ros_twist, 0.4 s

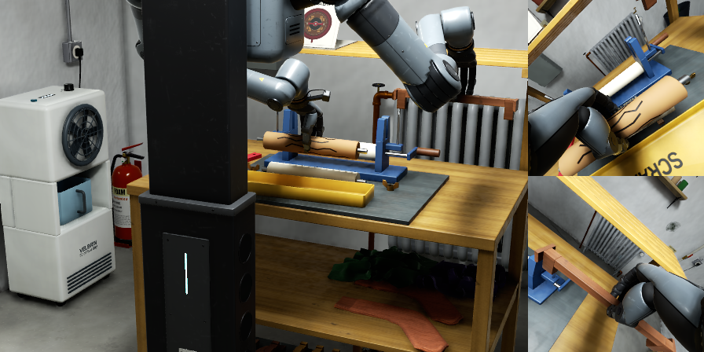R 579 -380 267, 0 1 -100, 100 -4 0, 9, tips 17 34 123, 25 59 124, 6 59 124, -14 59 121. L 455 -36 135, 0 1 -100, -100 -3 0, 40, tips 17 -19 124, 26 -75 125, 6 -76 125, -15 -76 121. Base. Camera -1504 -742 673, 88 38 -29, 39 -92 0

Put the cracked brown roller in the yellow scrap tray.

right_twist: {linear: {x: 0.000, y: 0.000, z: 0.000}, angular: {x: 0.00, y: 0.00, z: 0.00}}
right_gripper: {position: 0.000}
right_thumb: {thumb_x: 0.000, thumb_y: 0.000, thumb_z: 0.000}
right_index: {index_x: 0.000, index_y: 0.000, index_z: 0.000}
right_middle: {middle_x: 0.000, middle_y: 0.000, middle_z: 0.000}
right_ring: {ring_x: 0.000, ring_y: 0.000, ring_z: 0.000}
left_twist: {linear: {x: -0.132, y: 0.002, z: -0.104}, angular: {x: 0.00, y: 0.00, z: 0.02}}
left_gripper: {position: 0.026}
left_thumb: {thumb_x: 0.000, thumb_y: 0.000, thumb_z: 0.000}
left_index: {index_x: 0.000, index_y: 0.000, index_z: 0.000}
left_middle: {middle_x: 0.000, middle_y: 0.000, middle_z: 0.000}
left_ring: {ring_x: 0.000, ring_y: 0.000, ring_z: 0.000}
cmd_vel: {linear: {x: 0.000, y: 0.000}, angular: {z: 0.000}}
